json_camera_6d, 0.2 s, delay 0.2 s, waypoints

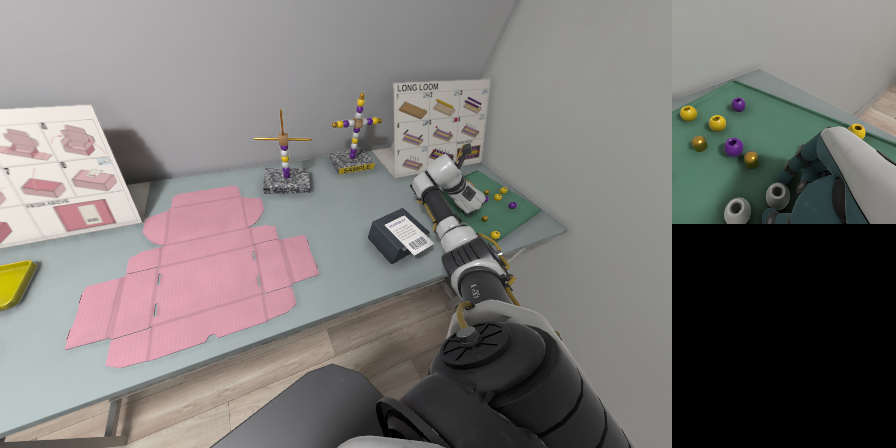R 458 -71 802, 31 22 93, 77 52 -37, 15, tips 16 25 125, 15 67 126, 6 43 74, -10 40 66, -21 39 60. Base. Head -35 41. Camera 534, 8 -66 -75
{"arm": {"position": [0.458, -0.071, 0.802], "rotation": [0.565, -0.825, 0.005, 0.766, 0.523, -0.374], "gripper": 0.015, "thumb": [0.016, 0.025, 0.125], "index": [0.015, 0.067, 0.126], "middle": [0.006, 0.043, 0.074], "ring": [-0.010, 0.040, 0.066], "little": [-0.021, 0.039, 0.060]}, "base": [0.000, 0.000, 0.000], "head": [-0.619, 0.721]}

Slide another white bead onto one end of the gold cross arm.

{"arm": {"position": [0.458, -0.078, 0.794], "rotation": [0.565, -0.825, 0.005, 0.766, 0.522, -0.375], "gripper": 0.000, "thumb": [0.015, 0.029, 0.124], "index": [0.016, 0.063, 0.125], "middle": [0.006, 0.044, 0.075], "ring": [-0.010, 0.040, 0.065], "little": [-0.021, 0.039, 0.059]}, "base": [0.000, -0.001, 0.000], "head": [-0.621, 0.722]}
